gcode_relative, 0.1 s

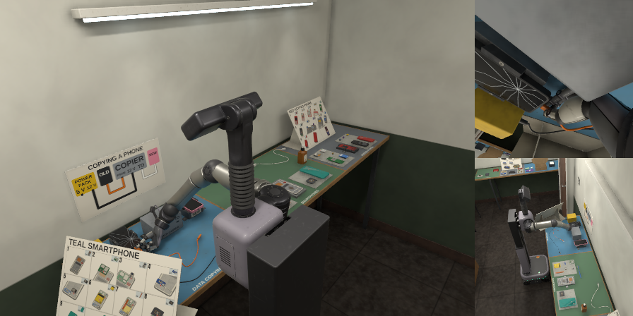R 556 99 46, 13 99 -7, -18 -4 -98, 1, tips 10 32 105, 19 45 106, 5 47 104, -8 36 47. Base. Camera -450 508 917, 63 -64 -44, -72 -69 -5

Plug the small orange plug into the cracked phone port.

G91 G1 X1.3 Y0.1 Z0.0 A0.0 B0.0 C0.0 S0.0
